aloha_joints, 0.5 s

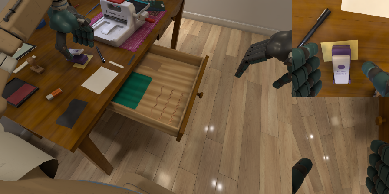R joints 62 16 61 25 -115 -67, 684 -194 836, 2 10 -99, 16 98 10, 114, tips 0 -71 181, 43 68 184, 14 68 184, -14 68 184, -43 68 184. L joints 33 60 79 54 -111 3, 527 575 832, 1 6 -100, -100 -7 -2, 84, tips 0 57 181, 43 -53 184, 14 -53 184, -14 -53 184, -43 -53 184. Torso joints 384. Camera 111 34 1272, 53 24 -81, 41 -91 0
[0.570, 1.048, 1.383, 0.945, -1.933, 0.051, 0.54, 0.000, 0.057, 0.181, 0.043, -0.053, 0.184, 0.014, -0.053, 0.184, -0.014, -0.053, 0.184, -0.043, -0.053, 0.184, 1.081, 0.280, 1.072, 0.438, -2.010, -1.161, 0.73, 0.000, -0.071, 0.181, 0.043, 0.068, 0.184, 0.014, 0.068, 0.184, -0.014, 0.068, 0.184, -0.043, 0.068, 0.184, 0.384]

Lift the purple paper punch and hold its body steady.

[0.542, 0.995, 1.343, 0.895, -1.886, 0.023, 0.51, 0.000, 0.055, 0.180, 0.043, -0.051, 0.184, 0.014, -0.051, 0.184, -0.014, -0.051, 0.184, -0.043, -0.051, 0.184, 1.080, 0.281, 1.073, 0.439, -2.011, -1.161, 0.73, 0.000, -0.072, 0.181, 0.043, 0.069, 0.184, 0.014, 0.069, 0.184, -0.014, 0.069, 0.184, -0.043, 0.069, 0.184, 0.384]
